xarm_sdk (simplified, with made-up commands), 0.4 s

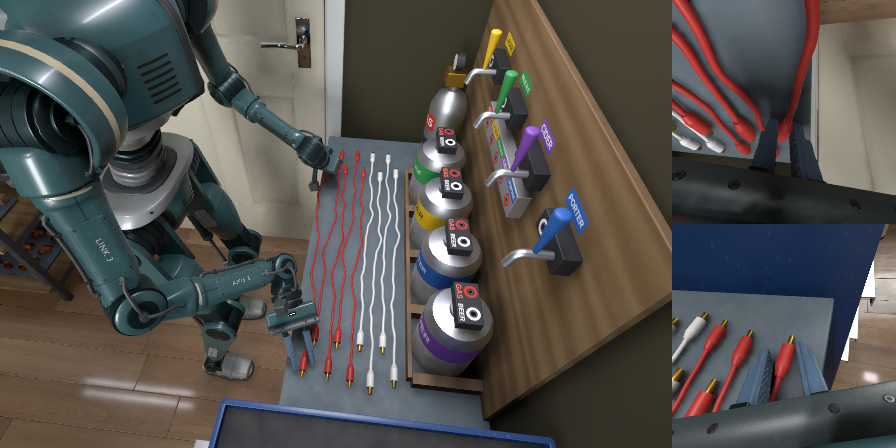R 367 -308 15, 35 -78 -53, -91 -41 0, 27. L 360 308 16, 20 55 -81, -94 34 0, 15. Base. Camera 454 -582 839, -5 63 -78, 99 10 2
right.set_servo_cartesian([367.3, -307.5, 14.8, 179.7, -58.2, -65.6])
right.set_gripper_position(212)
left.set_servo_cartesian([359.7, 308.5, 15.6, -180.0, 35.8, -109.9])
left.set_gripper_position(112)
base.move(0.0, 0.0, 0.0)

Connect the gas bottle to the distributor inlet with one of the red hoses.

right.set_servo_cartesian([368.3, -307.8, 12.9, 180.3, -57.8, -66.1])
right.set_gripper_position(16)
left.set_servo_cartesian([359.7, 307.6, 12.6, -179.8, 35.4, -109.9])
left.set_gripper_position(0)
base.move(-0.2, -0.1, 0.0)
